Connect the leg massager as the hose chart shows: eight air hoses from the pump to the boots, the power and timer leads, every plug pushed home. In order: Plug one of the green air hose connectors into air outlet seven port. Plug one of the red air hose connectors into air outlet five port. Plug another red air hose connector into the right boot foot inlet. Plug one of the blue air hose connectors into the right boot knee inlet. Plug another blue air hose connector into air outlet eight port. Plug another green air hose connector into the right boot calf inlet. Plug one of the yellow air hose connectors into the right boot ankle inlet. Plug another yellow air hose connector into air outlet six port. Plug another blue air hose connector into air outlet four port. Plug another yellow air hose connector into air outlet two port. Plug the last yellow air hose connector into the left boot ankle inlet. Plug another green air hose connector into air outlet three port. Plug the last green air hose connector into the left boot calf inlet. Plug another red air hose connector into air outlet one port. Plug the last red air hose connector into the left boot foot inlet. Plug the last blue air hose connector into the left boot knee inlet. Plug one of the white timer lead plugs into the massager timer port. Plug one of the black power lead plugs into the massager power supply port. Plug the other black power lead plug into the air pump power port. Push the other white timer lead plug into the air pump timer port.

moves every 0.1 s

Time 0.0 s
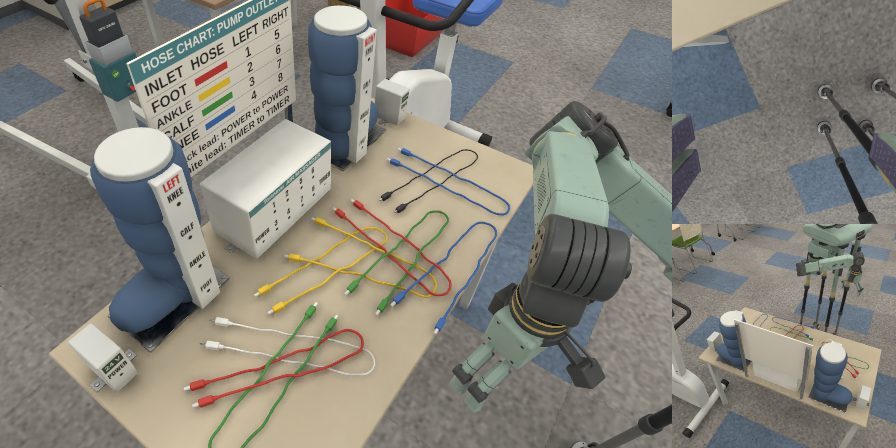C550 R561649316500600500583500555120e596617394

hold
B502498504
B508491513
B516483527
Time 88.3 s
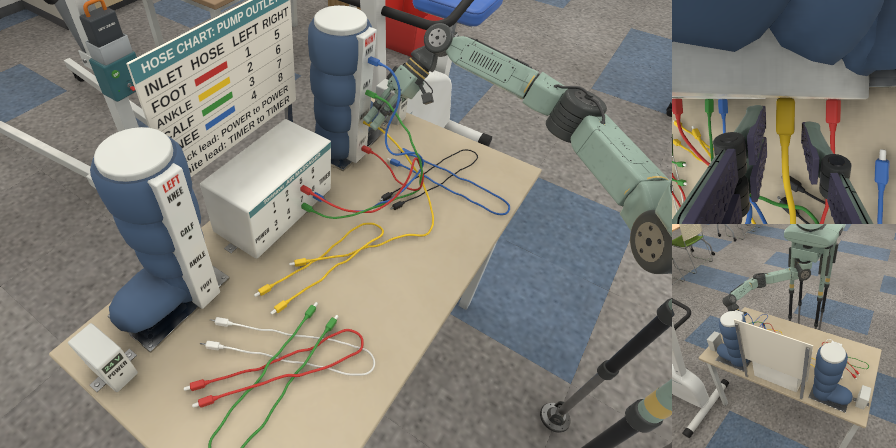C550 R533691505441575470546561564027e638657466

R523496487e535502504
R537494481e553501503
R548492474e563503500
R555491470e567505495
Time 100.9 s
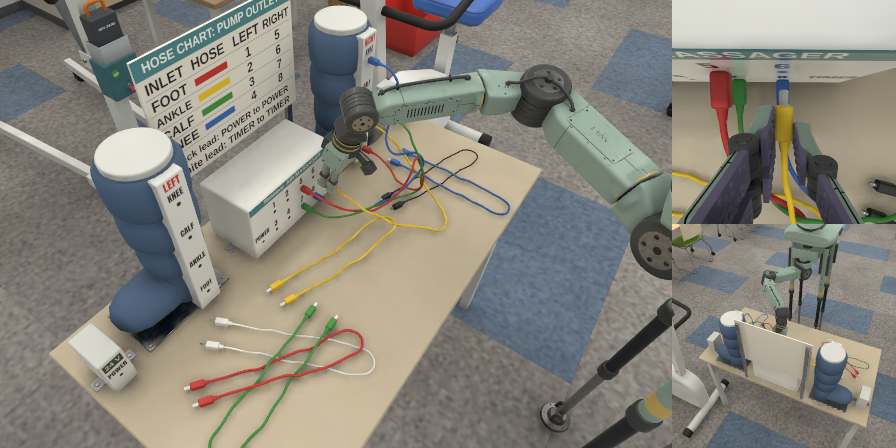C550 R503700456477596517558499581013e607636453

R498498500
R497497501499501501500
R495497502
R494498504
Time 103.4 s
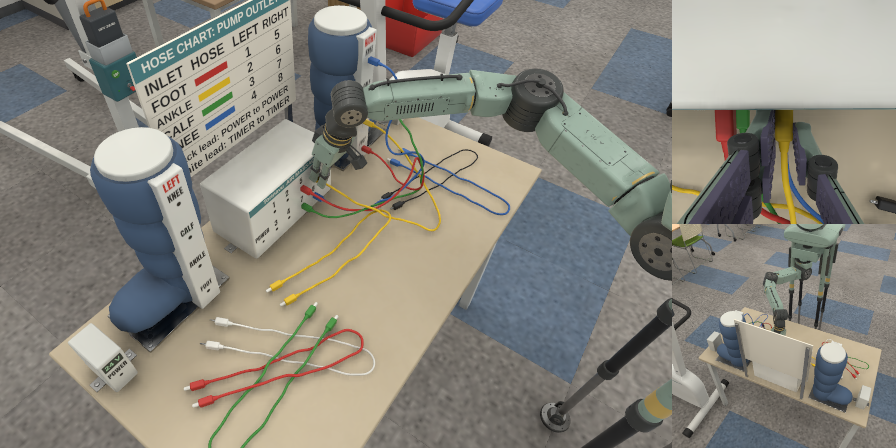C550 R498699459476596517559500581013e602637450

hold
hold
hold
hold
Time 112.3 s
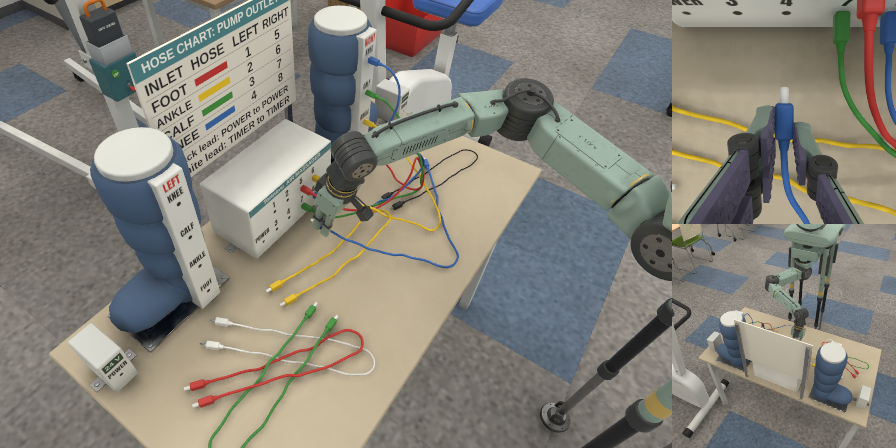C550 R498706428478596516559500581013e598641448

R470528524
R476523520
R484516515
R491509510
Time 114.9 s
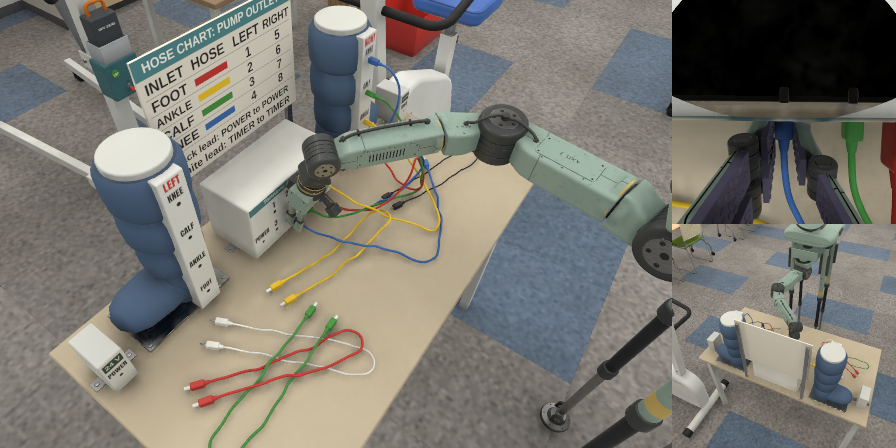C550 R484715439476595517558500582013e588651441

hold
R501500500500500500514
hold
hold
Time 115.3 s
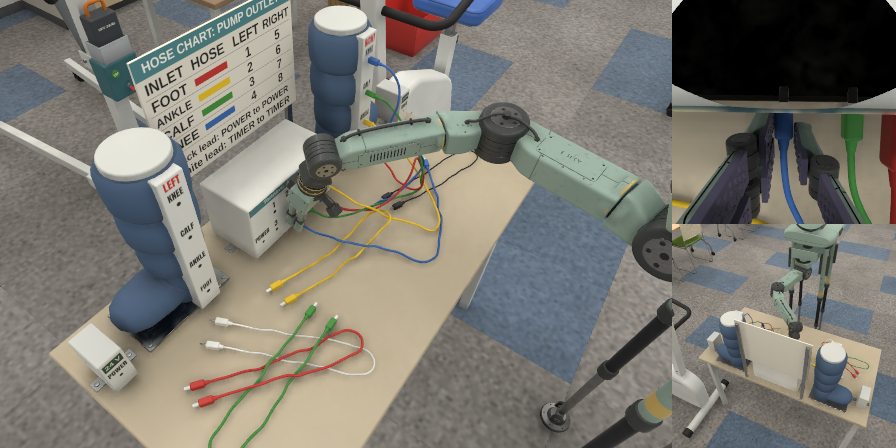C550 R484715439475595517558500582018e588650441

hold
hold
hold
R500499499
R502496499
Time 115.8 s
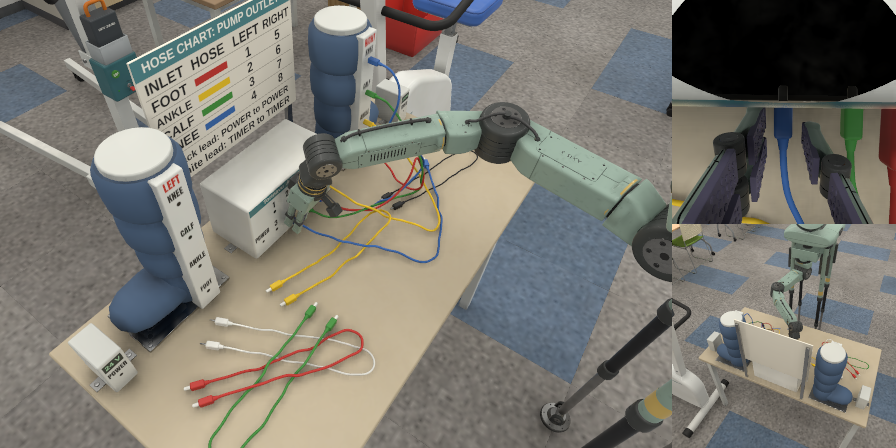C550 R484715439475595517558500582027e588650441

R504491497
R508479494
R511468489500498499500
R513460483500491499500
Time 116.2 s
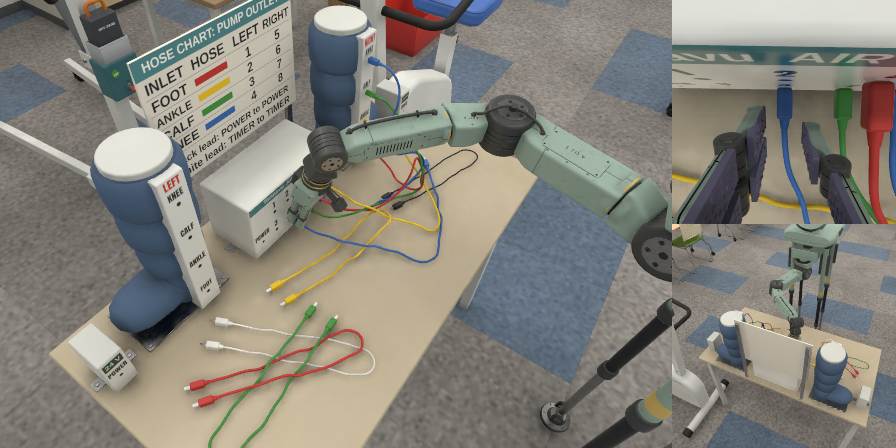C550 R487707436475595517557500582027e591646443

R510460476500484499500e511478505
R503470470499474499500e504486501
R494483465499465498500e496496495
R487495463500458498500e488506490
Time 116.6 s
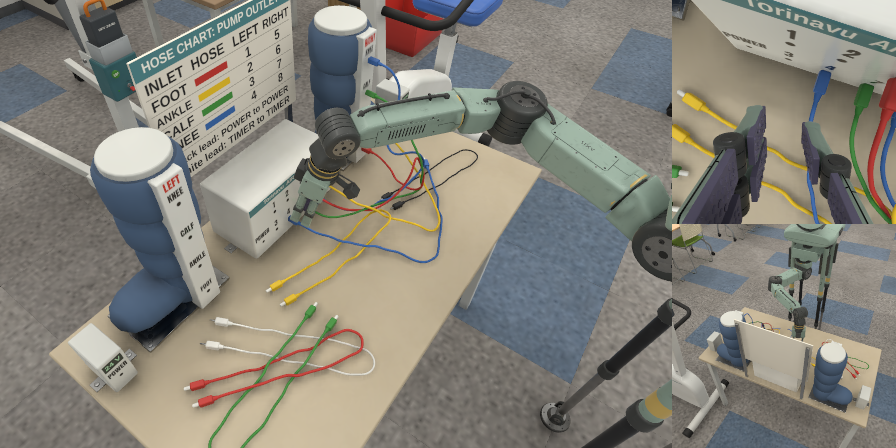C550 R489694425472596507525500597027e593640444

R483501463500455499500e482513486
R483504465500456499500e479514482
R483506467500458499500e476512477
R486511473500466499500e480512478
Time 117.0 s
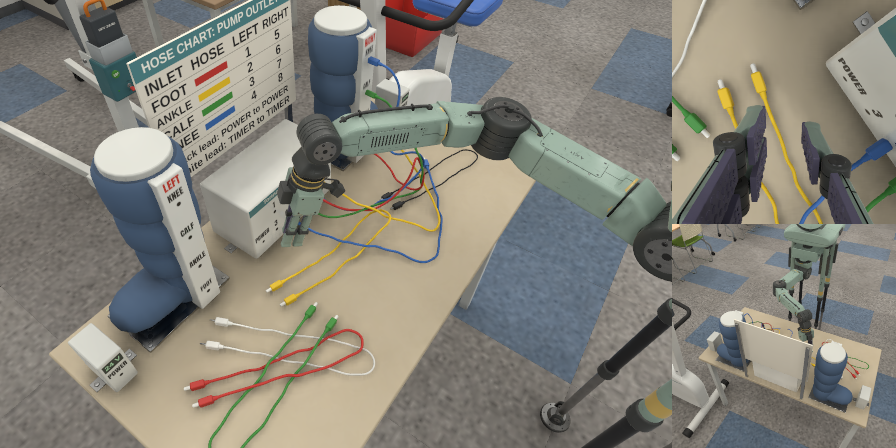C550 R481695410475596490462500593027e584645436

R489518479500474500500e483514482
R493525488500484500500e490515489
R497527494500493500500e496513496
R500522499501498500500
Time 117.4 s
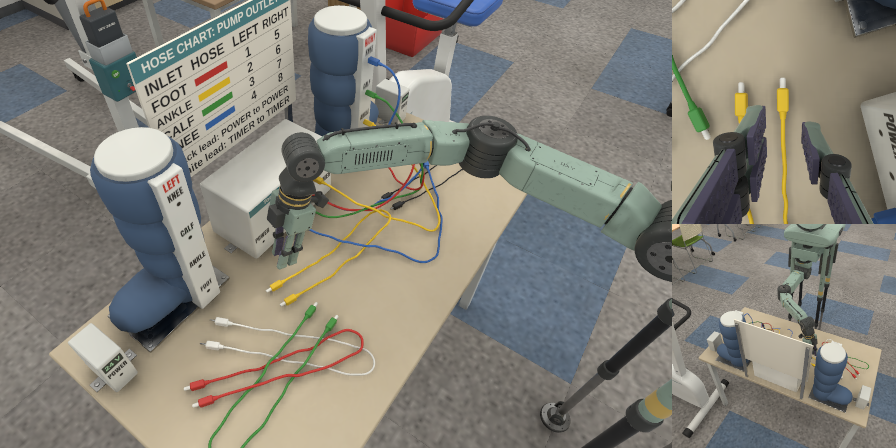C550 R478705404480597484439501580027e579651430

R500513499
R500505500500500501500
hold
hold
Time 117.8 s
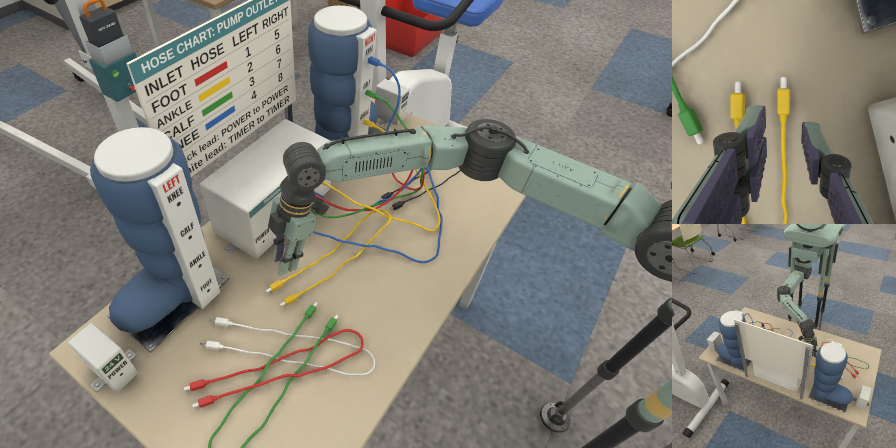C550 R478708403479597484439500579027e580653431

hold
R496501498
R494504495
R494510495500500499500
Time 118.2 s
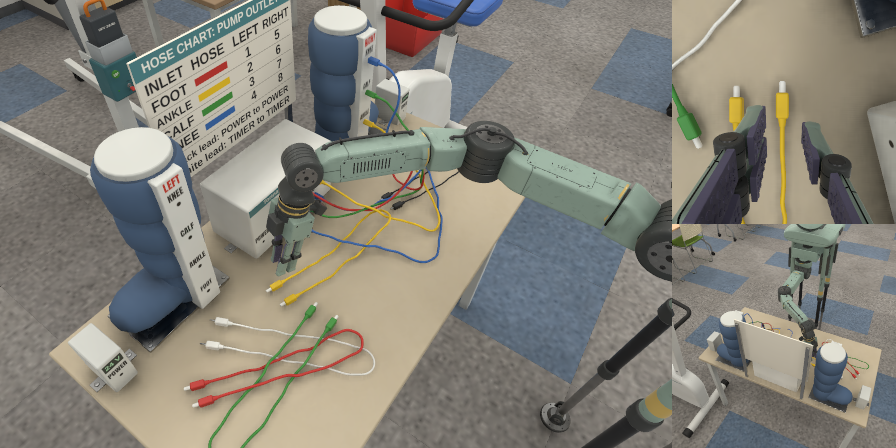C550 R477709402479596484439500579027e578653429

R496516497
R498522499
R499525499
R499524500
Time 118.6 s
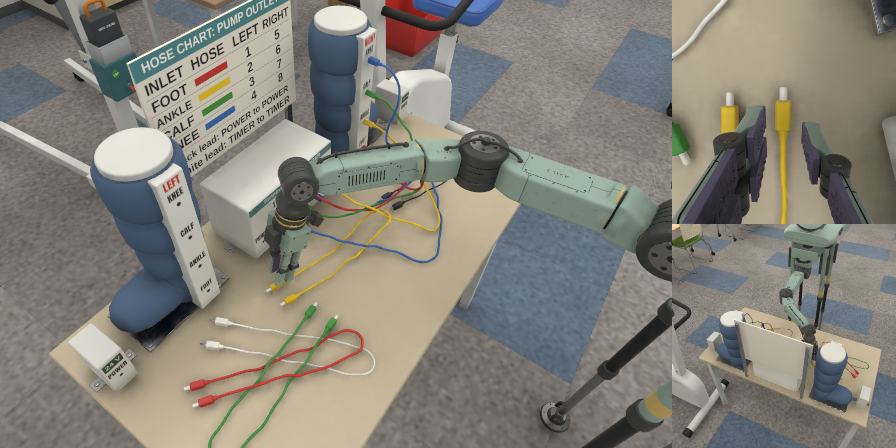C550 R476717402480597484439500579027e577658427

R500520500
R500512500
R501506500
hold
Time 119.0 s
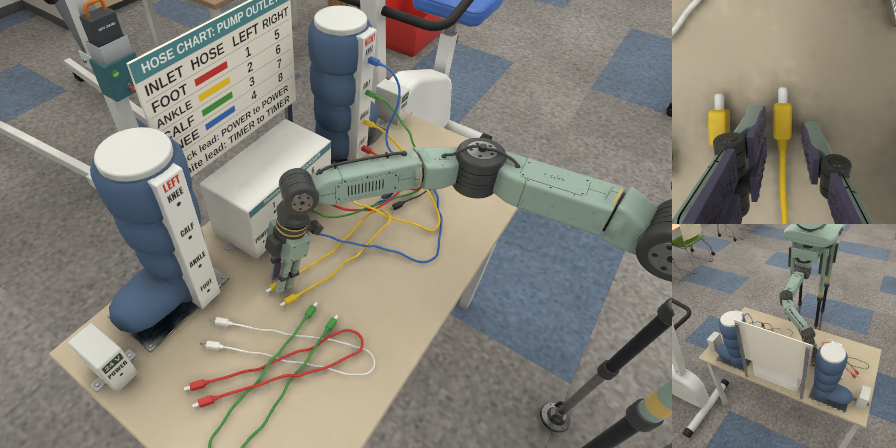C550 R476723401480597484439500579027e577661427

R500501500
hold
hold
R500500500500500500479
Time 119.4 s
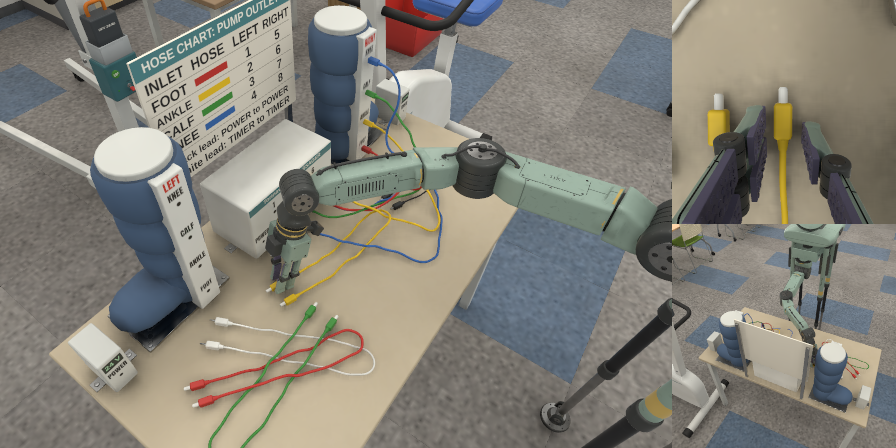C550 R476723401480597484439500579027e577661427

hold
hold
hold
hold
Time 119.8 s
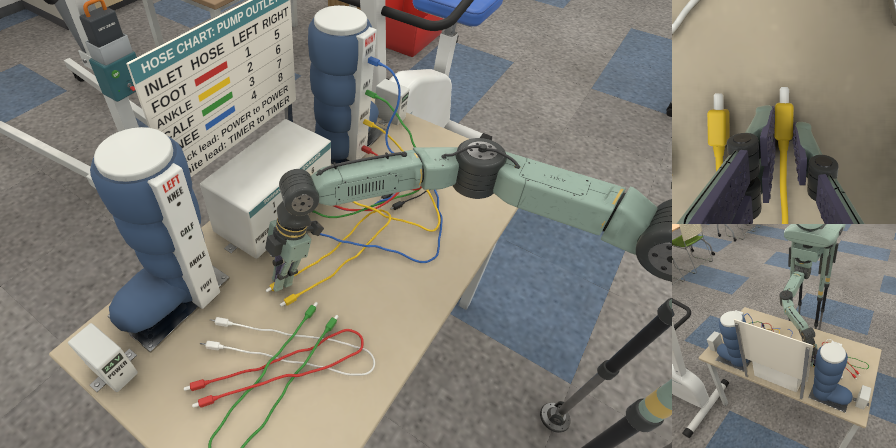C550 R476723401480597484439500579013e577661427

hold
hold
hold
R500499500
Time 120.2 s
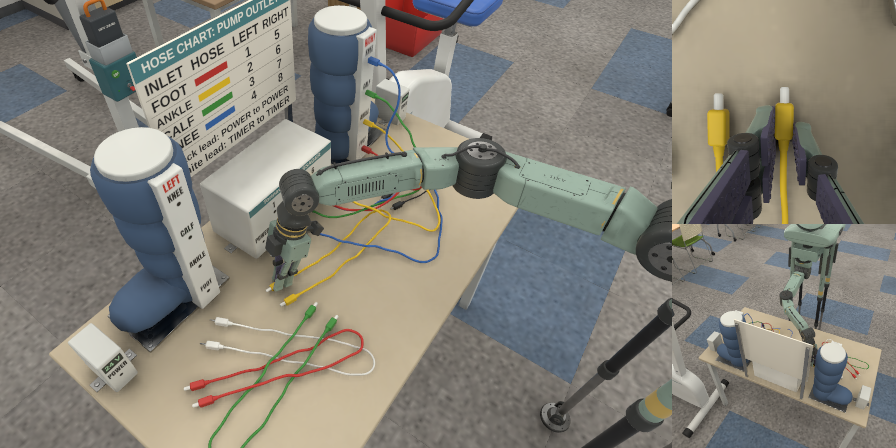C550 R476723401480597484439500579013e577661427

R500496500
R500491500e500492501
R500477501500501500500e501485502
R501463502500502500500e503479503
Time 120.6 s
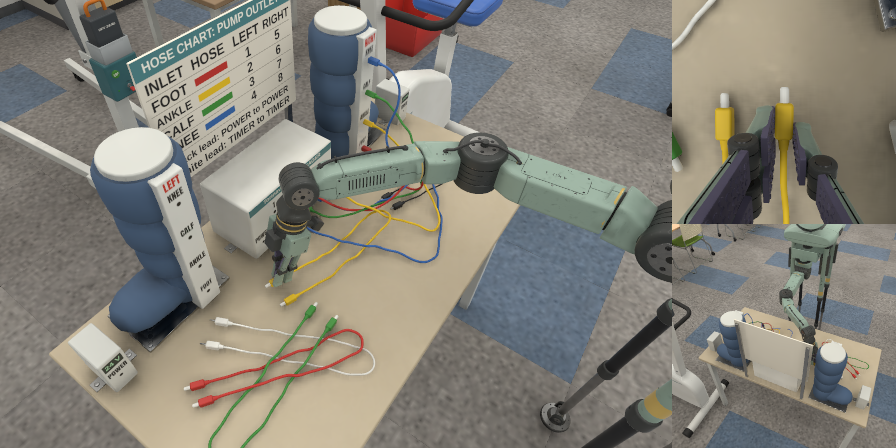C550 R476717402479597484440500580013e577658427

R504451506500507500500
R507449512500514500500
R511458521499525500500
R516471529499534500500e520479523
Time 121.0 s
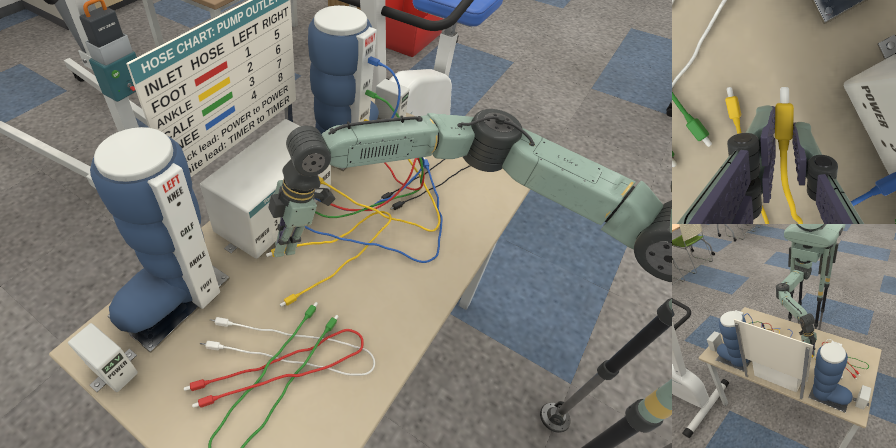C550 R479698408475596490463500593013e581648433

R519488535500540500500e525482525
R521498538500544501500e525486524
R520505537500544501500e519491518
R517506536500542500500e515494512
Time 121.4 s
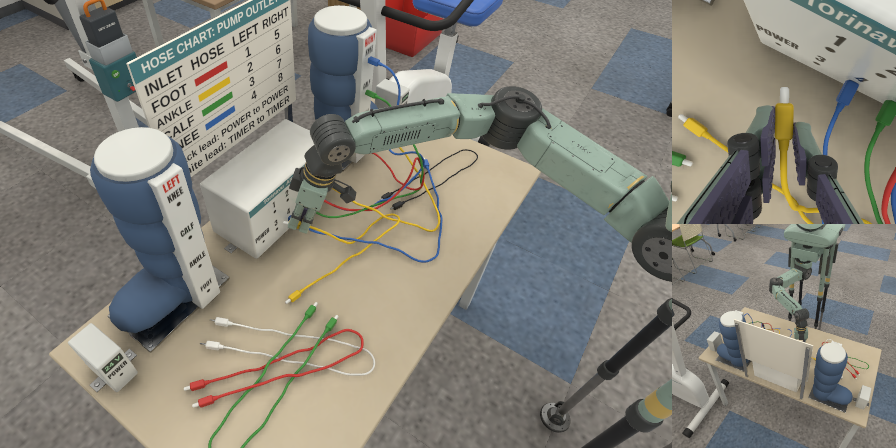C550 R488697424473596507525500597013e591642442

R510506535500537500500e507496505
R502505530500527500500e499499499
R498503520500517500500e495499496
R497501511500509500500
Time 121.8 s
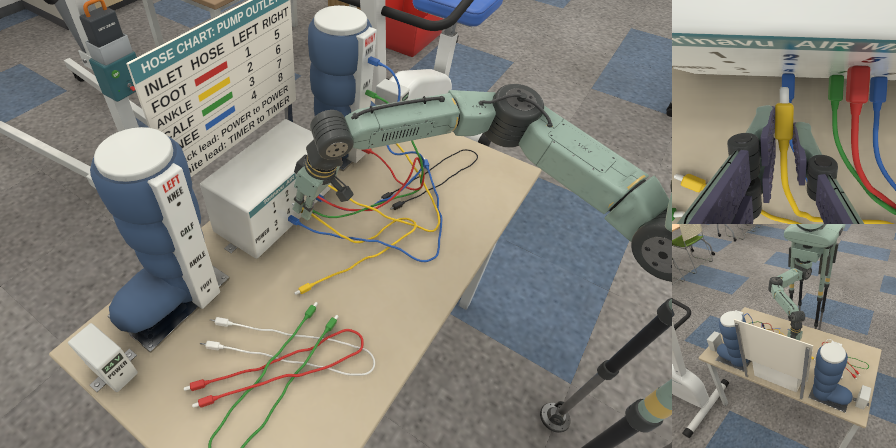C550 R489699435477596516557501582013e592641443

R498500505
hold
hold
hold
R499500500
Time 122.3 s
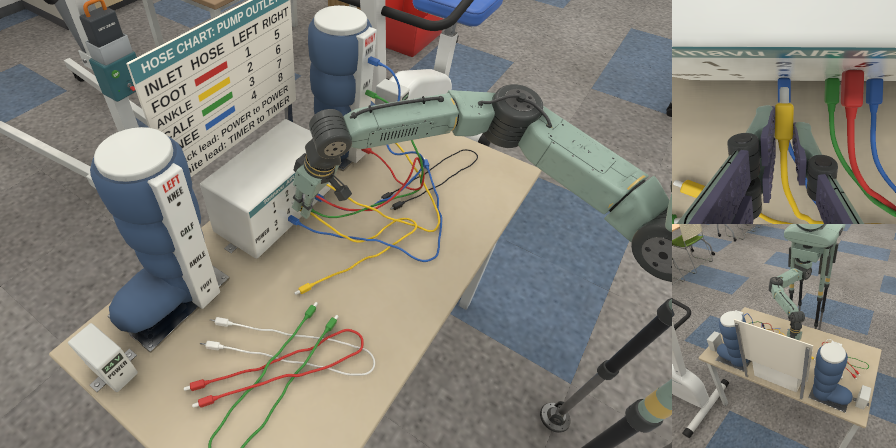C550 R489699436477596516558500581013e592641443

R498500501501500500500
R496500503
R494500504
R491500506
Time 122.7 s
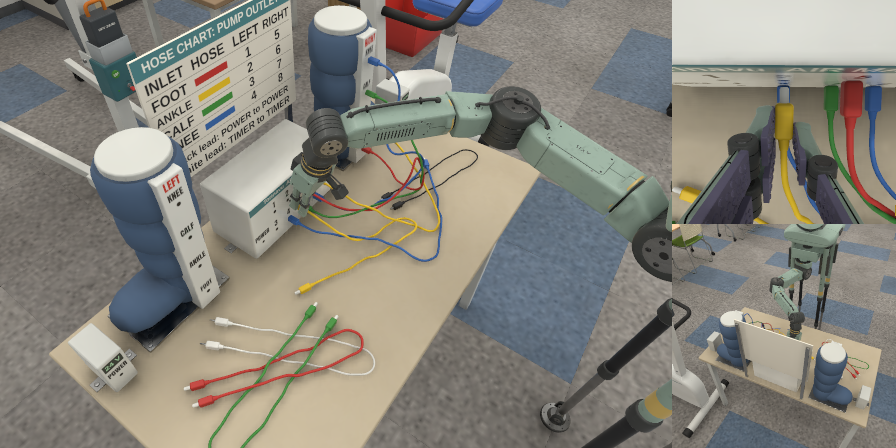C550 R487699437477596517558500581013e590642442

R490500507
R491500507
R491500507
R492500506
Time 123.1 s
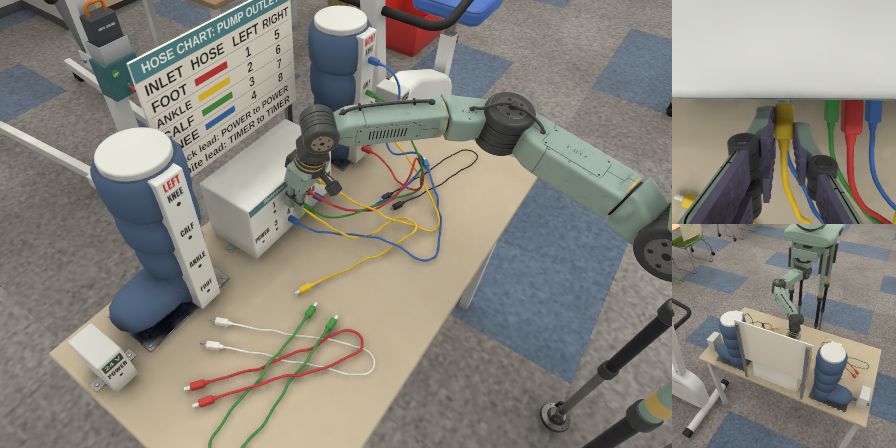C550 R484699439479596516558499581013e587643439

hold
R495500504
hold
R498500502
R499500501
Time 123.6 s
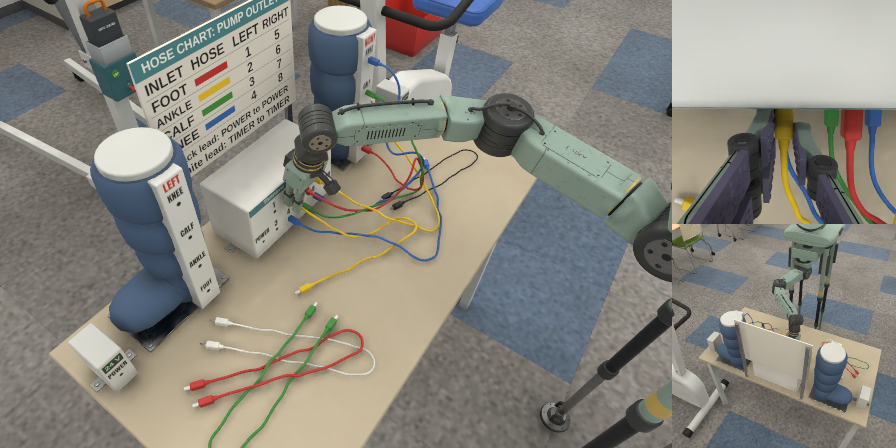C550 R484699439478596516558500581013e587643438

R500500500
R501500499
hold
hold
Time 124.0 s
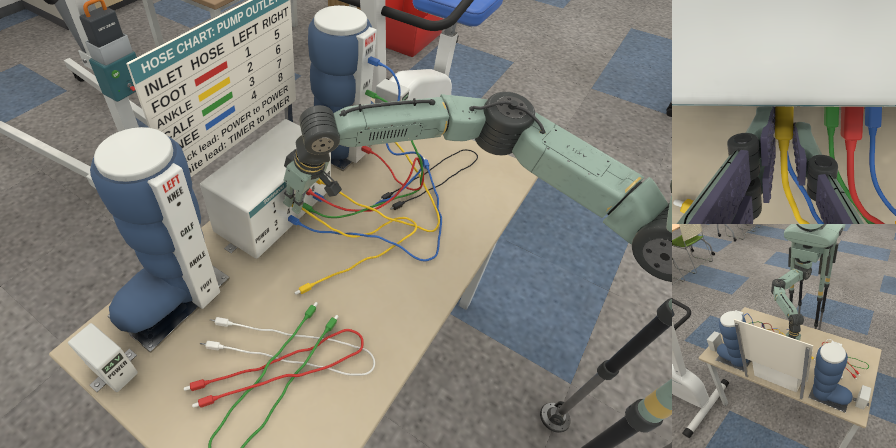C550 R484699439477596517558500581013e588643439

R501500500500500500514
hold
hold
hold
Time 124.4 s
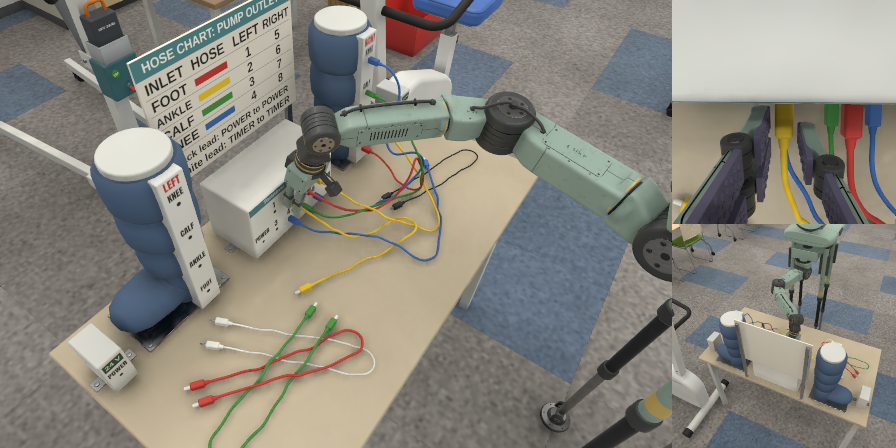C550 R484699439477596517558500581024e588643439

hold
hold
R500499499
R502496498
R505491496
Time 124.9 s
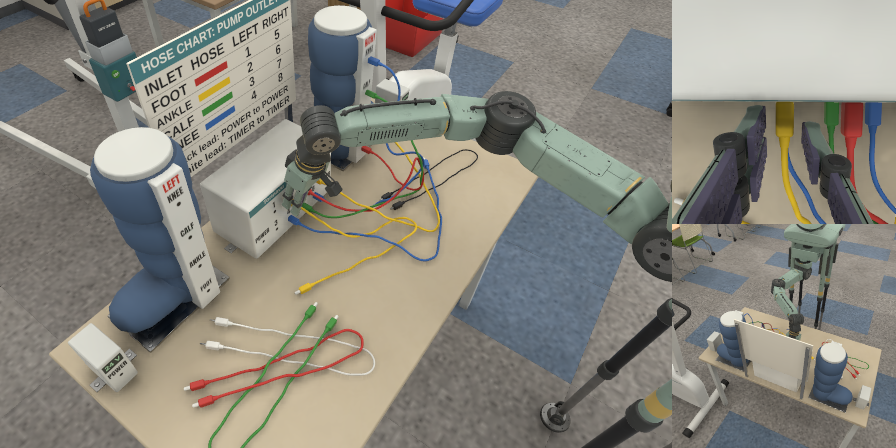C550 R484699438477596517558500581027e588643439

R512481492e509485506
R519474486
R527476481
R533484476499500499500
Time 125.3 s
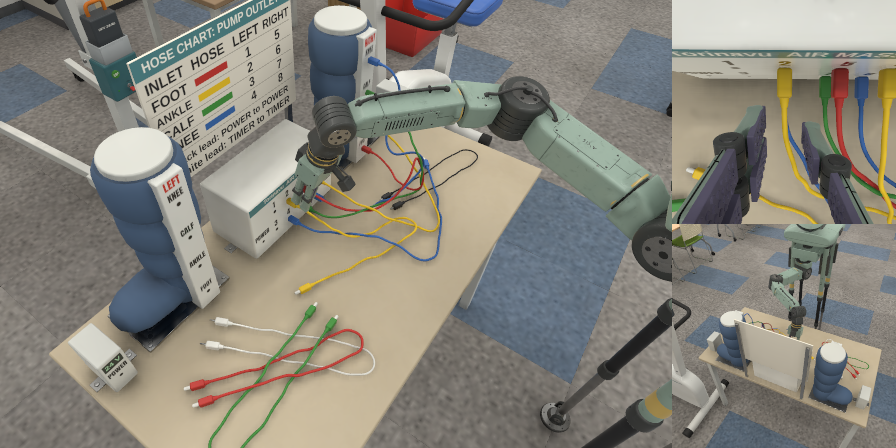C550 R492690433476596517558500581027e594636444

R541493471e525486516
R546497467e527486516
R548500466499500498500e525489514
R548500466e522491511
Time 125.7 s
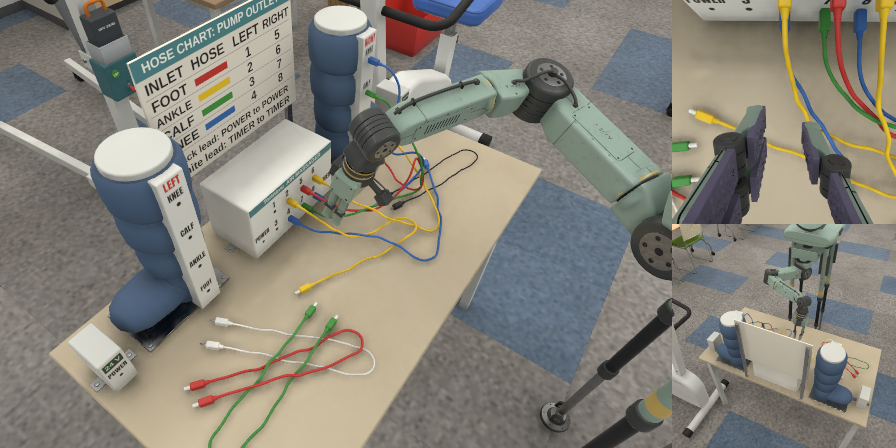C550 R510687420477596517558500581027e605631450

R540500472499500498500e517493508
R531501478499500498500e512494505
R519500486e506498503
R510501493e502500501
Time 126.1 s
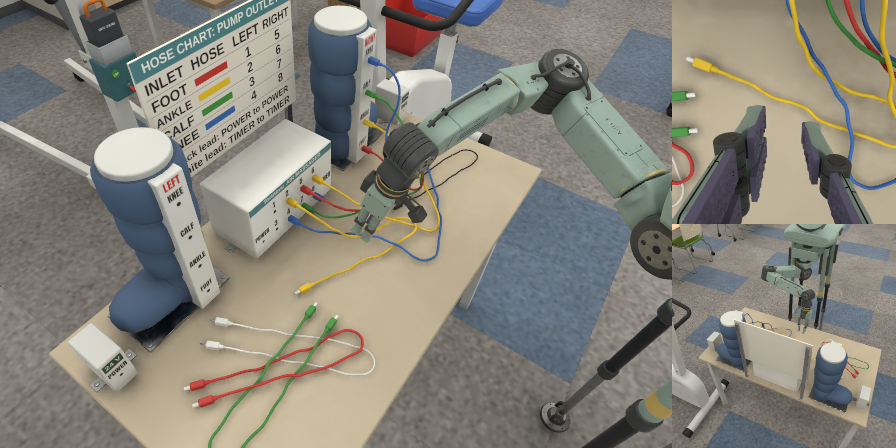C550 R523687410478596516558500581027e611628453

hold
hold
hold
B500502500
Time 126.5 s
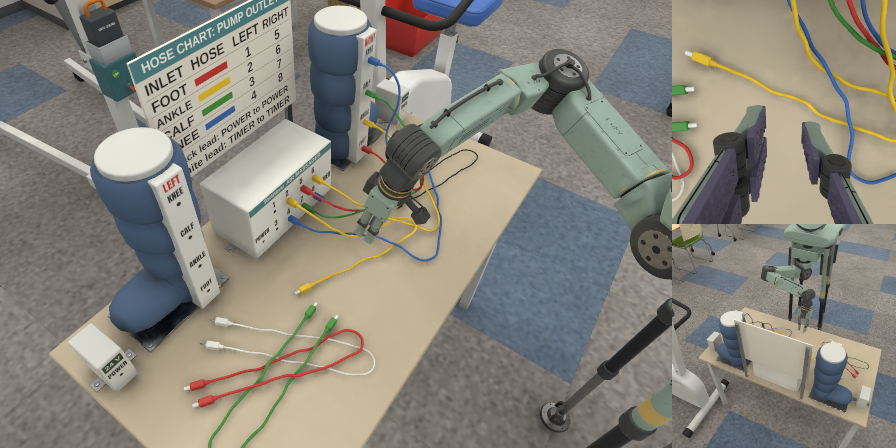C550 R524688410479596516558500581027e611628453

B501505500
B503511500
B504516500
B506522500
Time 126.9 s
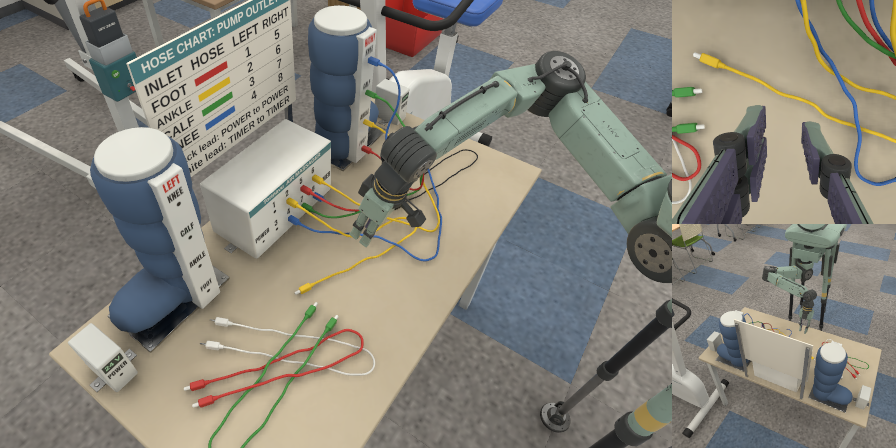C550 R521688407479597516558500581027e608628450

B507527500
B508531500
B509535500
B510538501
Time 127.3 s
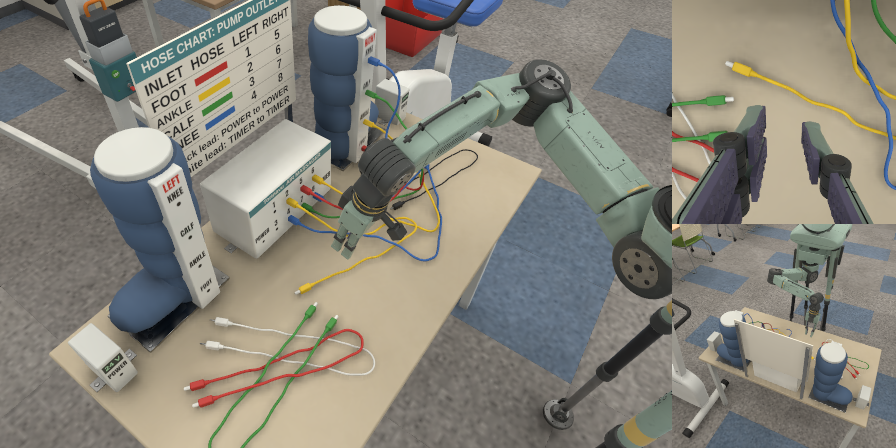C550 R511688399479597516558500581027e598628442

B511541501
B511542500
B512543500
B512543500
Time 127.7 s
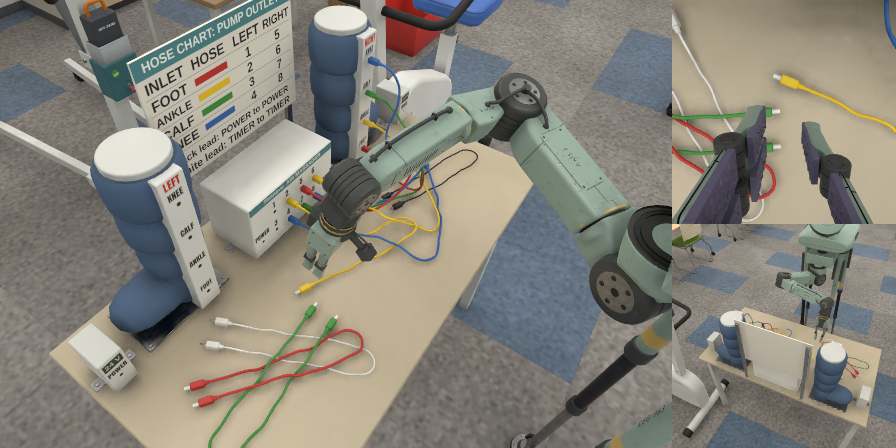C550 R497688387479597516558500581027e583628430

B511543501
B511541501
B510539500
B510537500
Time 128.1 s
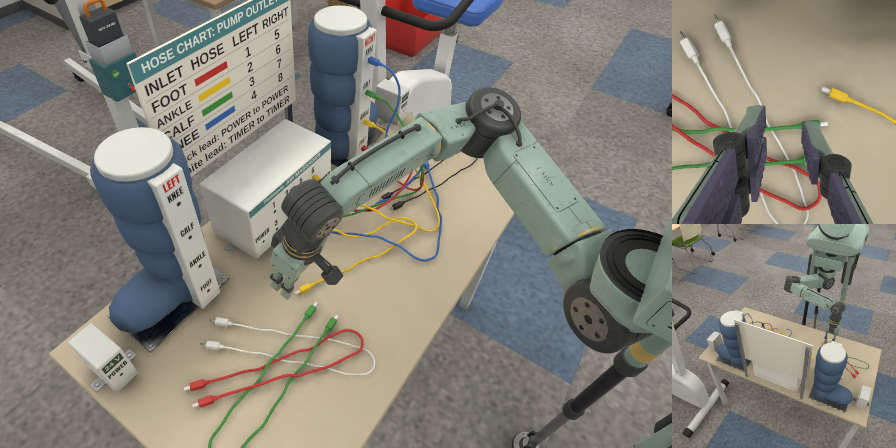C550 R483688375479597516558499581027e569628418

R500500500 B509534500
B508529501
B507525500
B505520500
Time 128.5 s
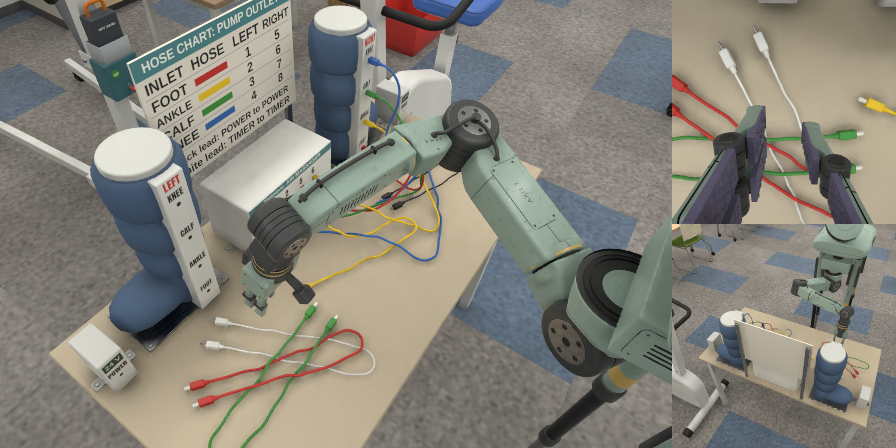C550 R472688366479597516558499582027e558628410

B504515500
B502509500
hold
hold
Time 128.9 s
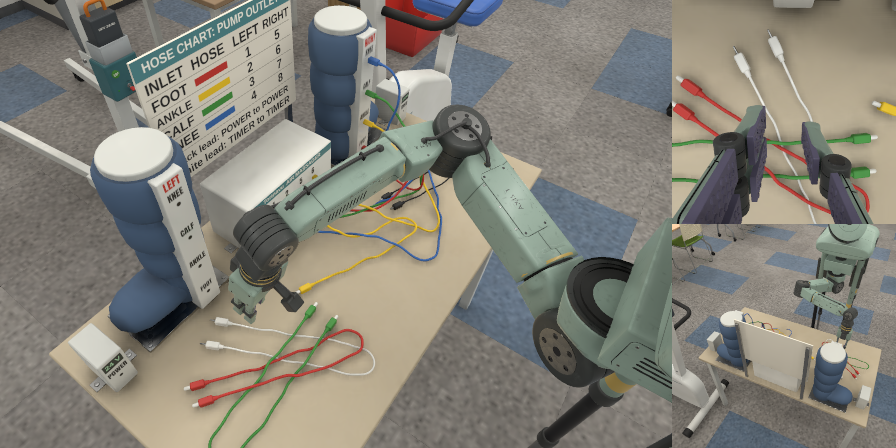C550 R469688363479597516558499581027e555628407

hold
hold
hold
R501500501
R502500503500498500500
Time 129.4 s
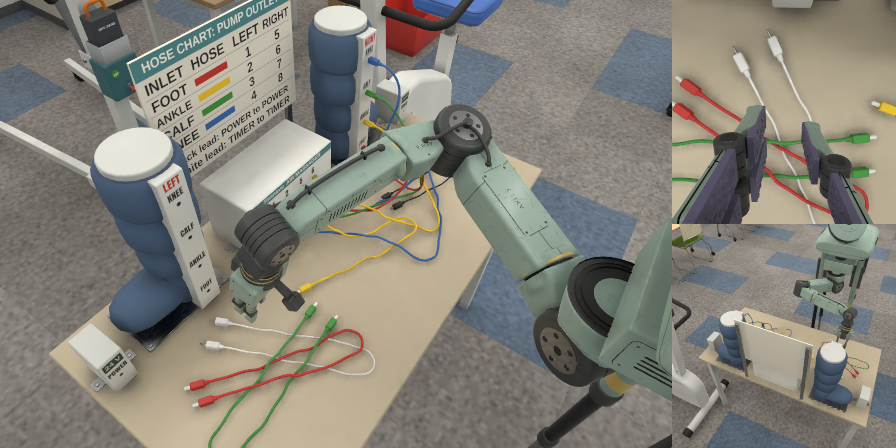C550 R469688364479596516558500582027e555628407

R506501509500492500500
R511503516500485500500
R519505528500474500500
R526506538500466501500e553519525
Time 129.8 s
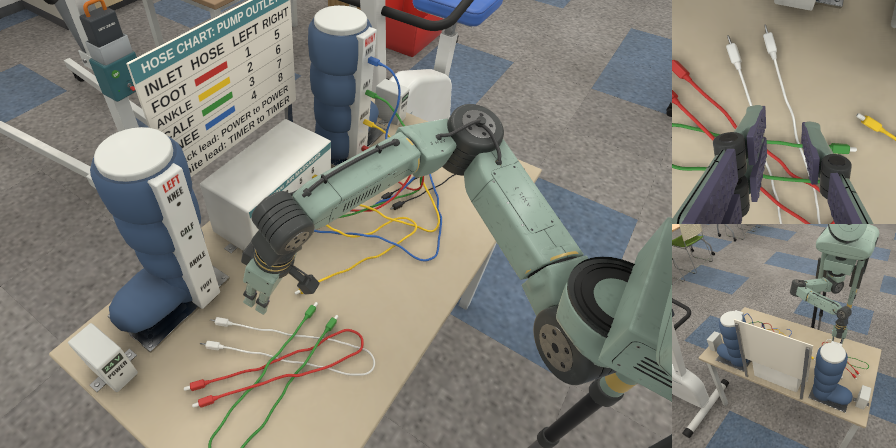C550 R474689370476596511538499592027e565632413

R531507545500460501500e561524524
R533507547500457500500e559529519
R531509547500457500500e551532513
R528511543500460500500e538529507
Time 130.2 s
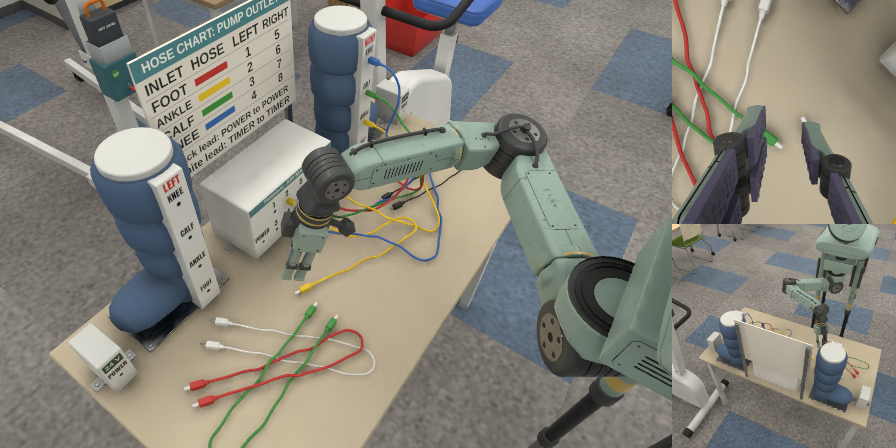C550 R487692390473596495479500598027e589644421

R523518535500467500500e529527504
R516525524500477500500e518524502
R508530512500488500500e508518501
R503531505500495499500
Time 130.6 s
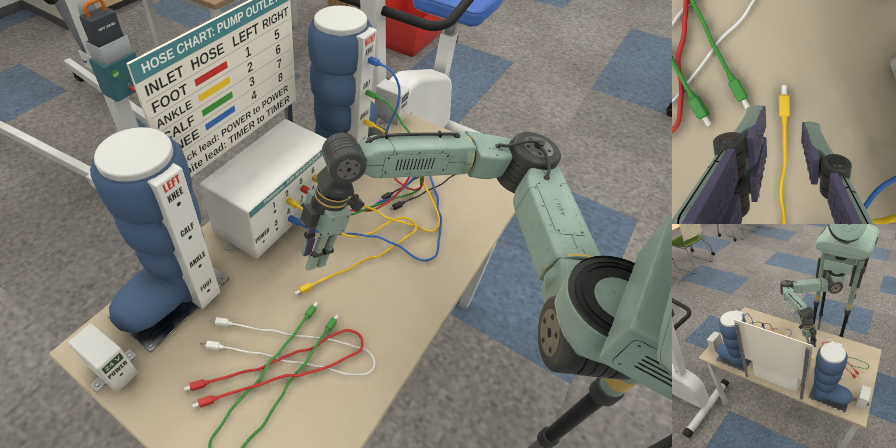C550 R495701401476596485446500584027e598654422

R501523502
R500512501
R500504500501500500500
hold
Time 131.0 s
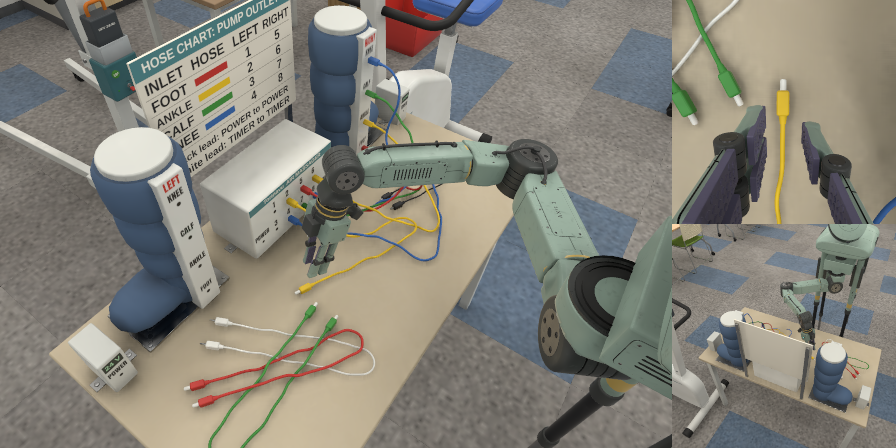C550 R495708401477596485445500584027e598657422

hold
R500500500
hold
R497502498
R494504496501501499500
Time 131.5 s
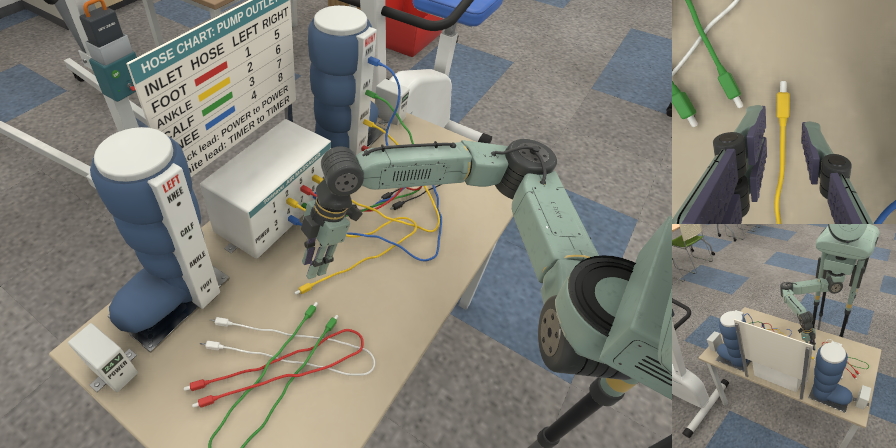C550 R494708401477596485445500584027e598657422

R494510496
R496516497
R498522498
R500526499e501509500
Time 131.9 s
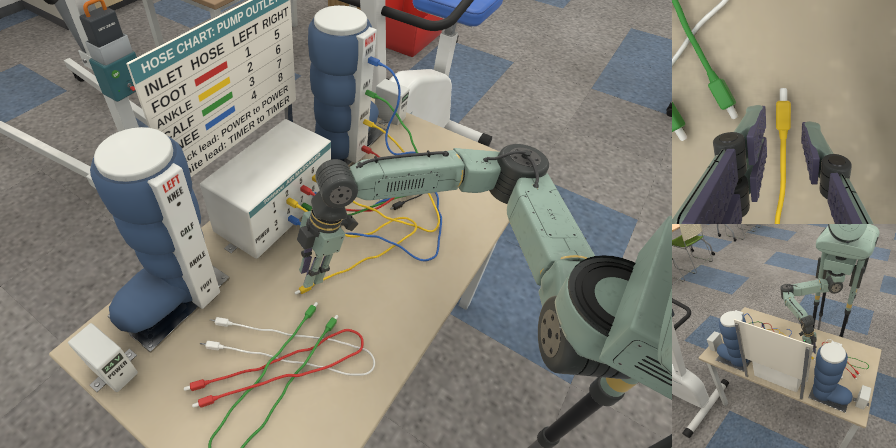C550 R492716400478596486446500584027e595660421

R500525500e500509499
R500520501
R500511500500500500500
R501507499
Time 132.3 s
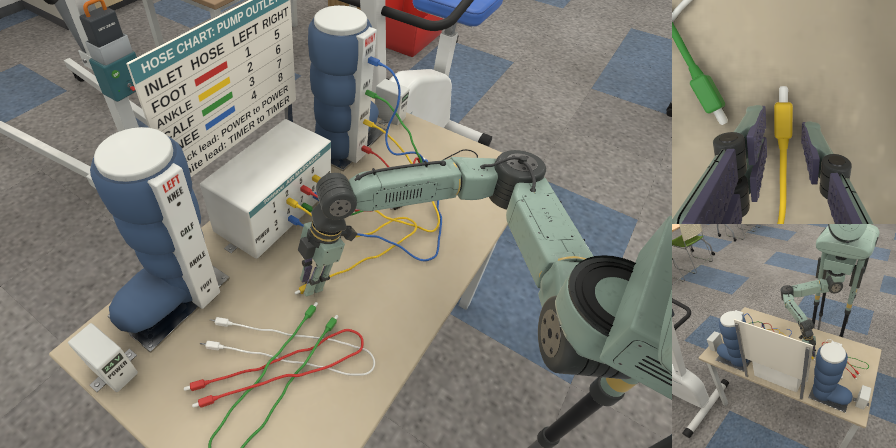C550 R493723400478596486446500584027e596664421

R500502500
hold
hold
R500500500500500500479
hold
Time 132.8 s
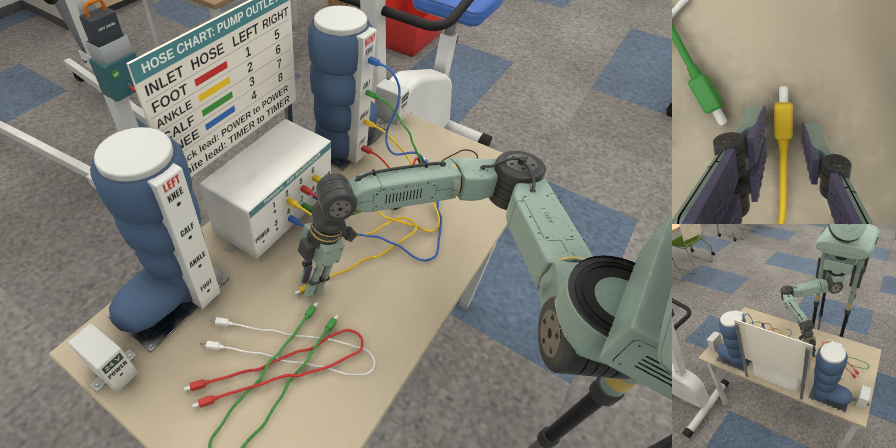C550 R493724400478596486446500584025e596664421

hold
hold
hold
hold
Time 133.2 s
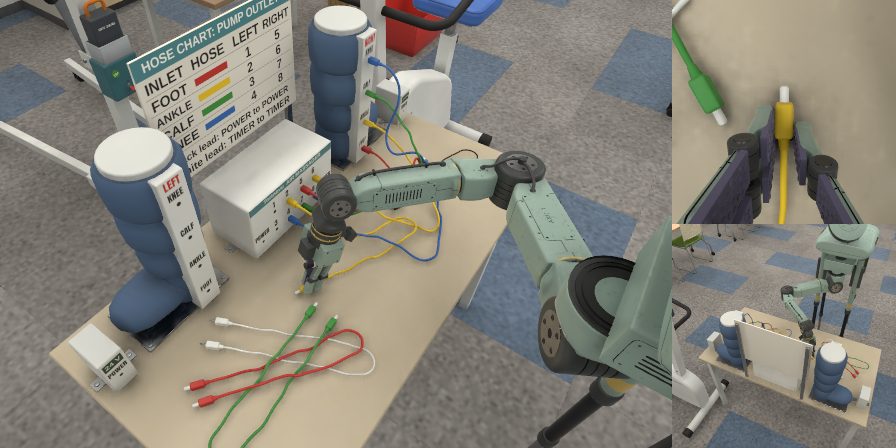C550 R493724400478596486446500584013e596664421

hold
hold
R500498500
R500494500
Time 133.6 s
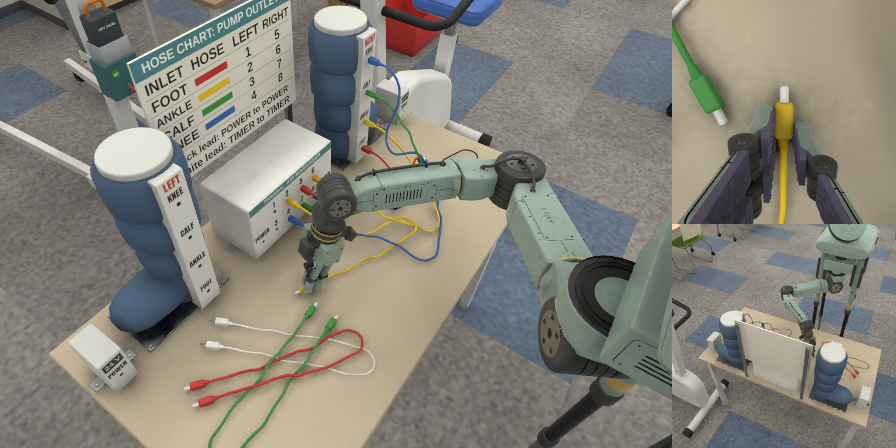C550 R493723400478596486446500584013e596664421

R500483500
R499468500500501500500
R495455496500505500500e494474501
R488446492500512500500e486465500
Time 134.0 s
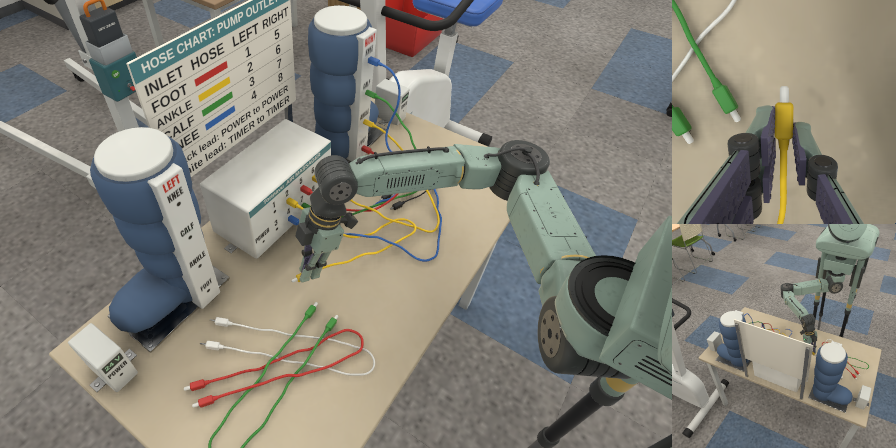C550 R491708399477596487450500587013e595658422

R477447485500521500500e476466498
R466458477499532501500e466468495
R458474471499540501500e454468490
R453485468500545501500
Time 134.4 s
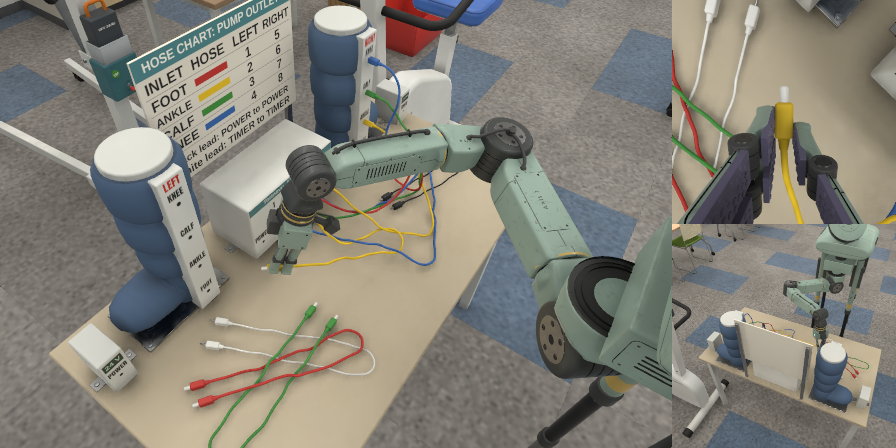C550 R476693389473596499497500600013e581644420

R452493468501546502500
R454496472501543502500
R456497482500535502500e448487474
R460498494500525502500e458492476
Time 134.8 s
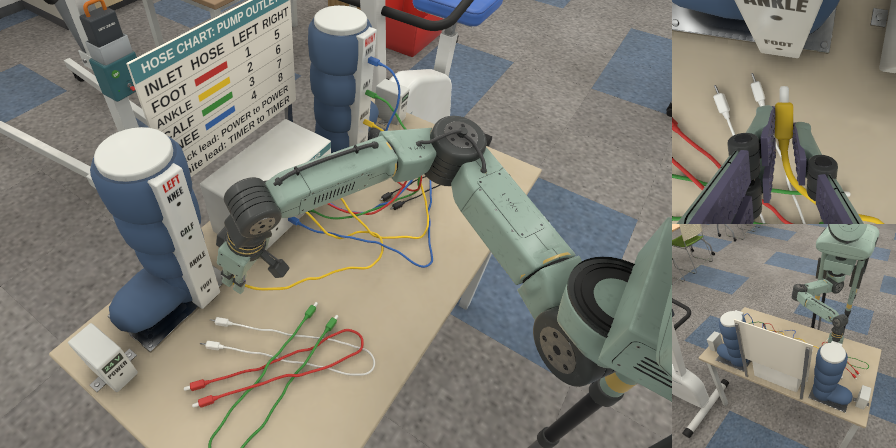C550 R457691379476596515551500586013e556636410

R468499503500515501500e473497483
R480500506
R491500506501502501500
hold
